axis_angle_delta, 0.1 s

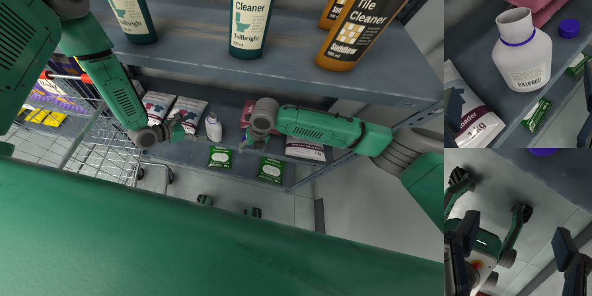R 416 -41 87, -1 0 -100, 30 -95 0, 78. L 448 200 131, 66 -57 -49, -65 -76 0, 116. Base. Camera 106 15 640, 46 11 -88, 22 -97 0

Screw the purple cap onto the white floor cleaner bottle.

right position: 2.8 0.6 -1.5; rotation: 0.00 -0.08 1.00 5.6
left position: 1.1 -0.9 -2.3; rotation: -0.58 -0.63 -0.52 7.2
base: 0.0 0.0 0.0
